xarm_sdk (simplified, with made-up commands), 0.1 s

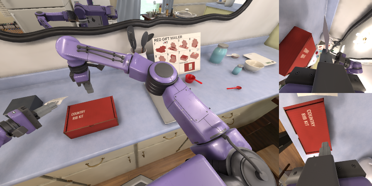R 573 34 173, 0 0 -100, 99 -12 0, 0. L 557 204 159, 58 -79 -19, 26 -3 96, 0. Base. Camera 123 -33 554, 63 -29 -72, -42 -91 0
right.set_servo_cartesian([572.8, 33.7, 172.7, 179.8, 0.0, 83.4])
right.set_gripper_position(0)
left.set_servo_cartesian([556.7, 204.5, 158.8, 101.0, 10.9, 38.2])
left.set_gripper_position(3)
base.move(0.0, 0.0, 0.0)

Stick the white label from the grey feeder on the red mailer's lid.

right.set_servo_cartesian([572.8, 33.5, 172.8, 179.8, 0.0, 83.4])
left.set_servo_cartesian([530.1, 137.9, 169.1, 106.7, 16.5, 39.6])
left.set_gripper_position(1)
